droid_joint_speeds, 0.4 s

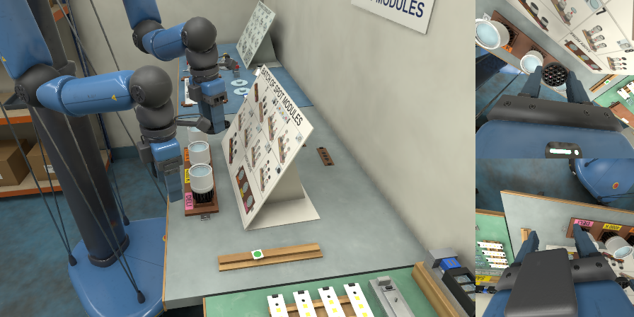R joints 5 1 103 0 -105 127, 440 -250 157, 0 0 -100, -74 67 0, 71. L joints -35 13 95 -2 -105 -88, 447 -29 194, 7 0 -100, 84 -54 5, 48. Torso joints 835. Base. Camera 798 -732 605, -31 77 -56, 94 35 -4

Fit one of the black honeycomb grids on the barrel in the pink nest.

[0.00, 0.00, 0.00, 0.00, 0.00, 0.00, 0.25, -0.28, 0.34, -0.77, 0.07, 0.31, 0.11, 0.59, 0.000, 0.000, 0.000, 0.000]
